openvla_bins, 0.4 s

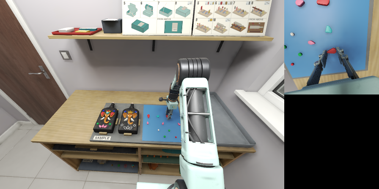R 216 175 872, -1 77 64, -6 -64 77, 38. Base. Camera 734, 0 -77 -64

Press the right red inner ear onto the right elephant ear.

128 127 127 128 129 129 58 128 128 128
